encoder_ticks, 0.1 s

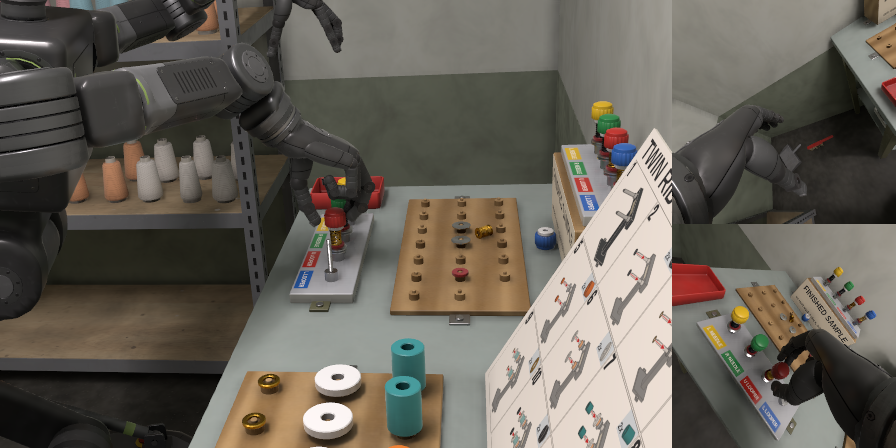R joints 137 72 -125 132 -114 58 -123, 451 -258 82, 3 0 -100, 98 18 3, 32, tips 15 24 124, 23 71 125, 7 71 125, -10 40 66, -22 39 60. L joints 96 61 -55 122 73 -98 55, 468 252 196, 0 0 -100, -100 0 0, 96, tips 15 12 123, 21 -106 124, 4 -106 125, -13 -107 122, -28 -104 102. Torso joints 177. Base. Camera 362 -1309 508, 8 92 -39, 99 -12 -7
3603,2862,621,3546,754,2712,648,32,15,24,124,23,71,125,7,71,125,-10,40,66,-22,39,60,3138,2737,1425,3441,2880,928,2669,96,15,12,123,21,-106,124,4,-106,125,-13,-107,122,-28,-104,102,177,0,0,2048

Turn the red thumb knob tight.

3595,2908,627,3487,922,2603,288,33,15,23,124,23,71,125,7,71,125,-10,40,66,-21,39,60,3138,2737,1425,3440,2880,928,2669,96,15,12,123,21,-106,124,4,-106,125,-13,-107,122,-28,-104,102,177,0,0,2048
